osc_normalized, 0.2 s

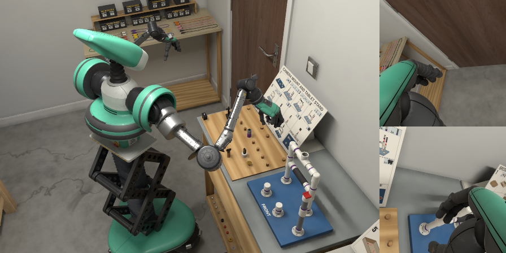R 340 -575 293, 0 -3 -100, 35 -93 3, 36, tips 15 21 124, 24 72 125, 7 72 125, -10 40 66, -21 39 59. L 533 157 308, 0 0 -100, -100 0 0, 96, tips 15 12 123, 21 -106 124, 4 -106 125, -12 -107 122, -28 -104 102. Base. Camera -707 -1075 1298, 55 51 -66, 63 -77 -7

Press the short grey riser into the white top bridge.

[0.187, 0.238, -0.045, 0.011, -0.005, 0.026, 0.26, 0.000, 0.000, 0.000, 0.000, 0.000, 0.000, 0.000, 0.000, 0.000, 0.000, 0.000, 0.000, 0.000, 0.000, 0.000, 0.000, 0.000, 0.000, 0.000, 0.000, 0.000, -1.00, 0.000, 0.000, 0.000, 0.000, 0.000, 0.000, 0.000, 0.000, 0.000, 0.000, 0.000, 0.000, 0.000, 0.000, 0.000, 0.000, 0.000, 0.000]
